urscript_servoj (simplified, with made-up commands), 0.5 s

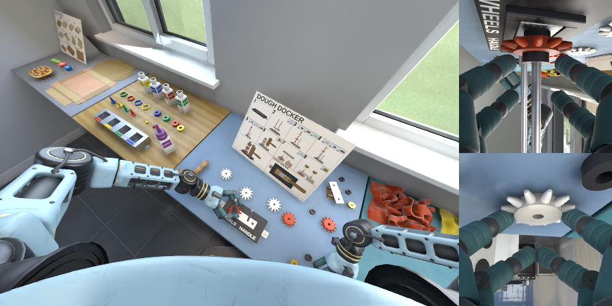R joints 57 80 -124 114 -90 57 -45, 85 -320 26, -61 21 -77, -32 -95 0, 39, tips 18 -26 131, 19 30 131, -19 7 125, -19 -6 125. L joints 62 39 -118 96 -25 26 -26, 298 -7 65, -23 -82 -52, 96 -27 0, 32, tips 18 24 131, 19 -24 131, -19 -23 131, -19 23 131. Torso joints 814. Base. Camera 124 4 703, 56 4 -83, 6 -100 0
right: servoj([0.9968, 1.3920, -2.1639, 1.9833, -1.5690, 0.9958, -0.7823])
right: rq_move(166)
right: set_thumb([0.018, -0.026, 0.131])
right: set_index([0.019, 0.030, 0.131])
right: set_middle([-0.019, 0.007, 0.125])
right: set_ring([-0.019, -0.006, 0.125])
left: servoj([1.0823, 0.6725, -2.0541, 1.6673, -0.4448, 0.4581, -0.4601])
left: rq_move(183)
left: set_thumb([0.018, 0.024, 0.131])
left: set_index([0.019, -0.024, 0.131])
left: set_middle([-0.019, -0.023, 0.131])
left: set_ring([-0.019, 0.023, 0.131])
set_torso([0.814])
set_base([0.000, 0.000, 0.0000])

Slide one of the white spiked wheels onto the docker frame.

right: servoj([1.0316, 1.4373, -2.1403, 2.0636, -1.5883, 1.0610, -0.7433])
right: rq_move(200)
right: set_thumb([0.018, -0.016, 0.128])
right: set_index([0.019, 0.011, 0.127])
right: set_middle([-0.019, 0.012, 0.128])
right: set_ring([-0.019, -0.012, 0.127])
left: servoj([1.1701, 0.7692, -2.0796, 1.7577, -0.4588, 0.4947, -0.4260])
left: rq_move(181)
left: set_thumb([0.018, 0.025, 0.131])
left: set_middle([-0.019, -0.024, 0.131])
left: set_ring([-0.019, 0.025, 0.131])
set_base([0.000, 0.000, -0.0001])
